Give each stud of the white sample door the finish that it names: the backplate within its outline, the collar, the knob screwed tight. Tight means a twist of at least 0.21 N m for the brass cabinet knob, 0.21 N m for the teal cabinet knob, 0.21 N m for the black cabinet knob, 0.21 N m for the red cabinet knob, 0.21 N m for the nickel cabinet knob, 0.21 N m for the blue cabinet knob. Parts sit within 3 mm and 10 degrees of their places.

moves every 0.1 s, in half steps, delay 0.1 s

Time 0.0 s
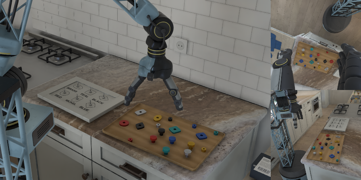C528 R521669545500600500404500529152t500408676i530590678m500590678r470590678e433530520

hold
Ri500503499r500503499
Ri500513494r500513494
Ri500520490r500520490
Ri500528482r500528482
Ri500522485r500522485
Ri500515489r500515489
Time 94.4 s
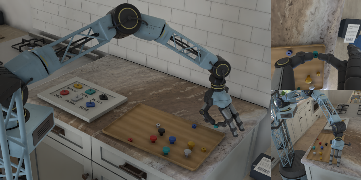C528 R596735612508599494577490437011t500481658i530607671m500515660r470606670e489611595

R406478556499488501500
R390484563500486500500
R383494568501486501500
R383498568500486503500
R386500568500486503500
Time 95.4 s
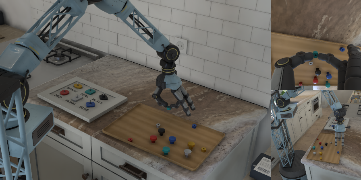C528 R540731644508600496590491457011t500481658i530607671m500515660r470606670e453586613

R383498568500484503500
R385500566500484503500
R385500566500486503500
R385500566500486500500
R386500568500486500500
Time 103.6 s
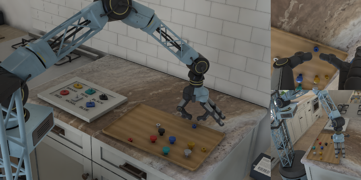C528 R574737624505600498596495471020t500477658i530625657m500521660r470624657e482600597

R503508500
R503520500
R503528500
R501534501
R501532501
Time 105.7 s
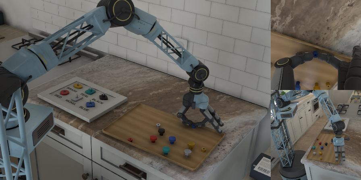C528 R575744624505600498596495471011t500480657i530618663m500515659r470618663e484605598

R500468500
R500464500t500502499i500497502r500497502
R500466500i500496503m500497499r500498501
R500476500i500495503r500497502
R500486500t500503499i500496503
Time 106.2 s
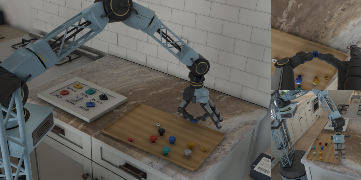C528 R575737624505600498595495471011t500480657i530611668m500515660r470611668e483600597

R499494499r500496502
Ri500498501m500496498r500498501
Ri500499500r500498501
Ri500500499r500498501
R499500501i500499501
R492496503
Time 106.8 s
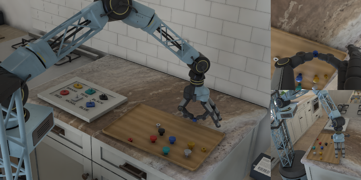C528 R575736624505600498596495471011t500481658i530608670m500515660r470606670e482600597

R479492507
R452482515i500499500
R424476526i500501499
R399476535e428444530
R383486539i500499500
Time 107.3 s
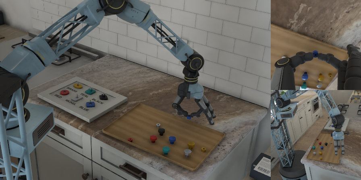C528 R563732627505600499596495471011t500481658i530606670m500515660r470605671e473590601

R377494542
R376496541500500500500
R376498541
R375500542
R375500542
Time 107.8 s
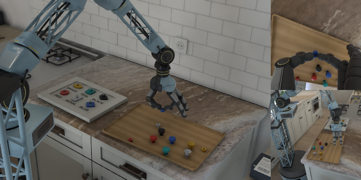C528 R532731638506600499595494471011t500481658i530605671m500515660r470605671e453579607

R376500541
R376498541
R373500541
R375500542
R375500542
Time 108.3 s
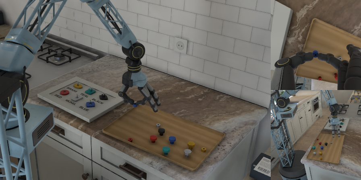C528 R499731648505600499595494471011t500481658i530605671m500515660r470605671e432572613

R377500542
R376500541500500500500
R376502541
R379504541
R392508537
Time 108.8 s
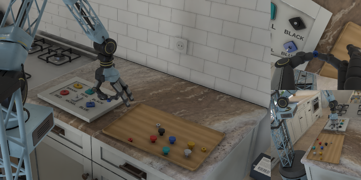C528 R467732659506600499595494471011t500481658i530605671m500515660r470605671e411569616

R408510531
R438508520
R466506512
R487502504
hold
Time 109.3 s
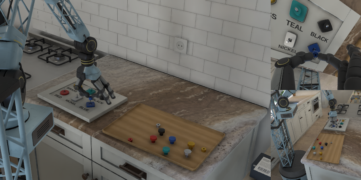C528 R450734664506600498595494471011t500481658i530605671m500515660r470605671e401570618

hold
hold
hold
R501502499
R500506500
R499508499
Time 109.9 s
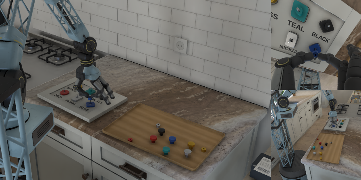C528 R450734664505600499595495471011t500481658i530605671m500515660r470605671e401570618

R500508500
R501510499
R501512499
R500516500
R499516501
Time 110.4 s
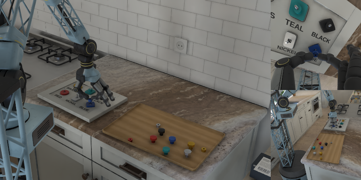C528 R450737664505600498595495471011t500481658i530605671m500515660r470605671e402572619

R500518500
R499516499
R499512499
R500506500
hold
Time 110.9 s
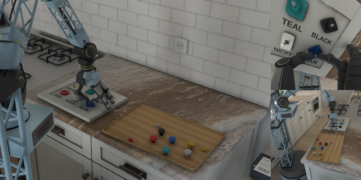C528 R450740664505600499595495471011t500481658i530605671m500515660r470605671e403574621

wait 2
R500500500t500501500m500498499
Rt500500501m500499500
R500498500t500499500m500501500
hold
Rt500498500m500502500
Rt500496500i500508495m500505500r500508495
Rt500497500i500513492m500504500r500513491
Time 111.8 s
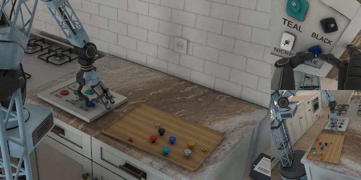C528 R450740664505600499595495471013t500480658i530605671m500517660r470605671e403574621

Ri500515489r500514490
R500494500i500512491r500512491
R500484500i500508494r500508494
R500470500i500505496r500505496
R501462499
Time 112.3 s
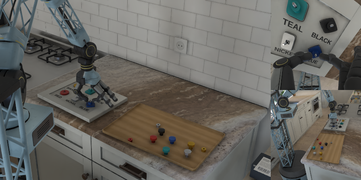C528 R450738664505600499595495471019t500477658i530624658m500520660r470623658e402572619

R507468496
R521478490i500503497r500502498
R549490475500498500500
R575498461499496501500
R598500448499496501500
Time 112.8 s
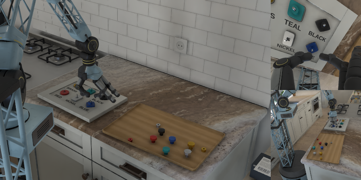C528 R456732661506600499596494472019t500477658i530622660m500520660r470622659e408569616

R613500442500496500500
R618498439500496500500
R620500438500494500500i500504496
R621500439500494500500
R621500439500494500500
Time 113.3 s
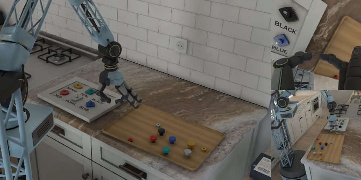C528 R485732646505600499597495476019t500477658i530622660m500520660r470622659e431569610

R620498441500496500500i500503497
R618500439500496500500
R618500439500494500500
R615502439
R603504447501496499500i500503497
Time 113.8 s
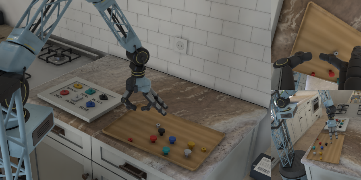C528 R516732631504600499598495481020t500477658i530621660m500520660r470622659e452572602

R584508457501496499500
R555518473
R528522486i500503497
R510520496
R501512499i500503497
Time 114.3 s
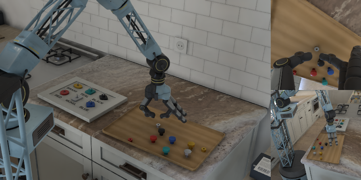C528 R532736623505600500598495483020t500477658i530619662m500520660r470622659e463577598

Ri500503497
Ri500503497
Ri500503497
R500500500i500503497
Ri500504496
hold
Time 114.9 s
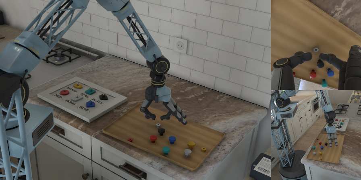C528 R532737623505600500598495483020t500477658i530615665m500520660r470622659e463577598

Ri500506495
hold
R500500500
R501504501i500505496
R501508501i500505496
R501520501i500505496
R503528500i500505496
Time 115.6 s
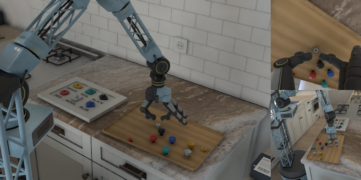C528 R533738623505600500598495483020t500477658i530621661m500520660r470622659e464579599

R503534500
R500532500
R500524500i500502498
R500514500
hold
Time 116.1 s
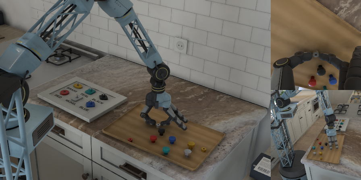C528 R533746623505600499598495483020t500477658i530623659m500520660r470622659e467583601

hold
hold
Rt500502500i500502498m500498500
Rt500505500m500495500
hold
Rt500504500m500495500
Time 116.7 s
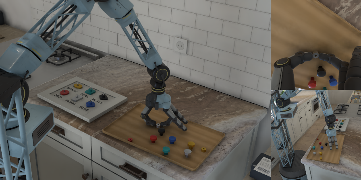C528 R533746623505600500598495483014t500480658i530622659m500517660r470622659e467583600

Rt500499500m500499499r500502498
Rt500501499i500499500m500496498r500499500
Ri500496503r500496503
R500494500t500503498i500495504m500496498r500495504
R500486500i500497502r500497502
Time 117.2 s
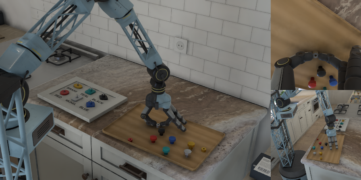C528 R533746623505600500598495483012t500480658i530615665m500516660r470615665e467583600

R500474500
R499468499t500502499i500501499r500501499
R500464500m500497499
R500468500
R500478500i500504497r500504497
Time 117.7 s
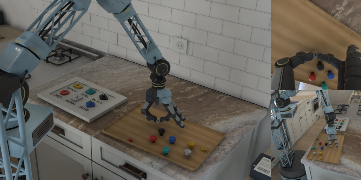C528 R533738623505600500598495483011t500481657i530610669m500515660r470610669e464578599

R500488500
R500494500
hold
hold
R497500500
R493496504499498499500
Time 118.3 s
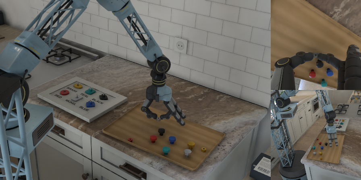C528 R533736623505600500598495483011t500481657i530610669m500515660r470610669e463577598

R482490510
R456482525500494500500
R433478538500492500500
R407480552499490501500
R393486561499488501500
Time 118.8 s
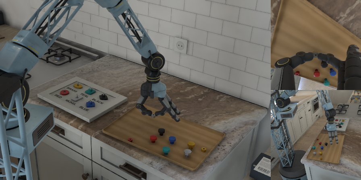C528 R523733629506600500599494487011t500481657i530610669m500515660r470610669e453572601

R386494562499488501500
R389496562500488500500
R386500562500486500500
R388500563500486500500
R388500563500488500500
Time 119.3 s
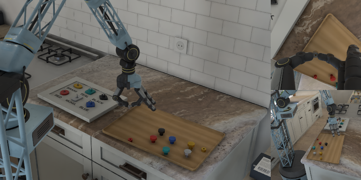C528 R494732645506600500600494499011t500481657i530610669m500515660r470610669e435568608

R388500563499488501500
R386500562500488503500
R388500563501486501500
R389500562500488500500
R386500562500488500500
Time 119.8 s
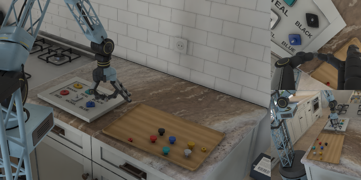C528 R465732661505600500599495510011t500481657i530610669m500515660r470610669e416568614

R385502564500486500500e418510521
R390502561501486501500
R402506555501488501500
R418508546500492500500
R445508530500494500500
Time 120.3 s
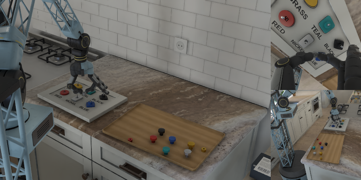C528 R437733676505600501598495521011t500481657i530610669m500515660r470610669e398571618

R469504517
R489502506
hold
hold
hold
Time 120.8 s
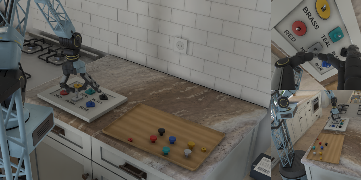C528 R431734679505600501597495522011t500481657i530610669m500515660r470610669e395572619

hold
hold
hold
R500502500
R503504500
R503506500
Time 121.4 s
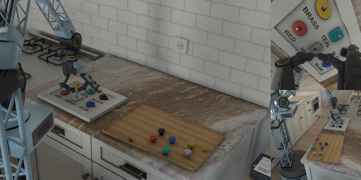C528 R431734679505600501597495522011t500481657i530610669m500515660r470610669e395572619

R501508499
R500510500
R500512500
R500516500
R501518499
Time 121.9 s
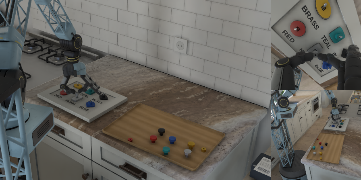C528 R432737679505600501597495522011t500481657i530610669m500515660r470610669e396574621

R501518499
R500516500
R499512499
hold
R500502500
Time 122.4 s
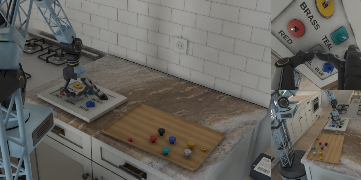C528 R431740679505600501597495522011t500481657i530610669m500515660r470610669e397576622

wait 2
Ri500502499m500498500r500502499
R501498499t500500499i500501500m500499500r500501500
Rt500499500m500501500
hold
R500500500t500498500m500502499
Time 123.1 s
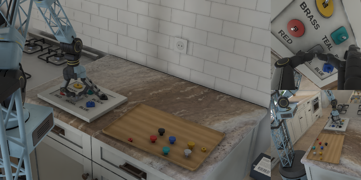C528 R432740679505600501597495522012t500480657i530610669m500516660r470610669e397576622

Rt500496500i500507495m500505500r500507495
Rt500497500
Rt500498501
R500494500i500505496r500505496
R500484500i500505496r500505496
R500470500i500505496r500505496
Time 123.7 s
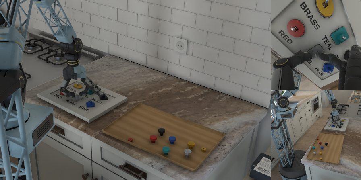C528 R432740679505600501597495522020t500477658i530616665m500521660r470616665e396575622

R501460499i500505496r500505496
R506464494500502500500i500505495r500505495
R511476483500504500500i500505495r500505495
R528490463499510499500
R546496441499518499500
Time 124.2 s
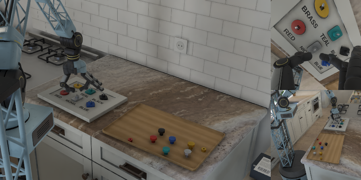C528 R433732677505600501598495520020t500477658i530620661m500521660r470620661e396569617

R563500422499524499500
R574498410501528499500
R577498404501528499500
R577498402500530497500
R577498402499530499500
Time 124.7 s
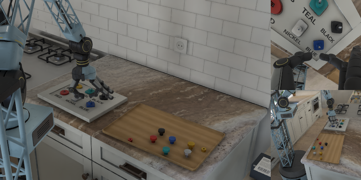C528 R450732656507600500600493498020t500477658i530620661m500521660r470620661e407564611

R577500402499530499500
R578500403499528499500
R577500404499528499500
R577500404497530497500
R575498403497530497500
